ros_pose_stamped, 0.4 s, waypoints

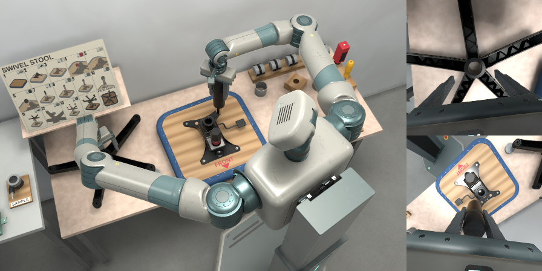R 551 -87 310, -1 0 -100, 88 48 -1, 49. L 713 419 90, 0 0 -100, 1 -100 0, 122. Base. Camera -286 512 1784, 42 -26 -87, -58 -82 -4
right_pose: {position: {x: 0.5505, y: -0.0867, z: 0.3096}, orientation: {x: -0.508, y: -0.861, z: 0.004, w: 0.002}}
right_gripper: {position: 0.0495}
left_pose: {position: {x: 0.7127, y: 0.4187, z: 0.0896}, orientation: {x: 1.000, y: 0.004, z: -0.001, w: 0.000}}
left_gripper: {position: 0.1220}
base: {forward: 0.0000, left: 0.0000, turn_left: 0.000}

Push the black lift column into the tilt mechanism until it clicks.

right_pose: {position: {x: 0.5519, y: -0.0293, z: 0.3040}, orientation: {x: -0.508, y: -0.861, z: 0.001, w: 0.002}}
right_gripper: {position: 0.0392}
left_pose: {position: {x: 0.7126, y: 0.4191, z: 0.0901}, orientation: {x: 1.000, y: 0.004, z: -0.001, w: 0.000}}
base: {forward: 0.0001, left: -0.0001, turn_left: 0.000}
